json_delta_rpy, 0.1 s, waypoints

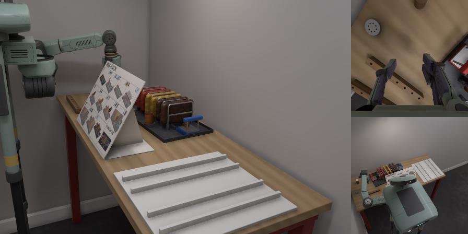R 611 309 86, 9 8 -99, 69 -72 1, 60. Base. Camera 173 -1331 505, 42 84 -34, 90 -43 5

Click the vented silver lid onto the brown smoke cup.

{"arm": {"position": {"x": -9.4, "y": 97.0, "z": -36.2}, "rotation": {"roll": 0.1, "pitch": 0.1, "yaw": 6.4}, "grip": 0.53}}
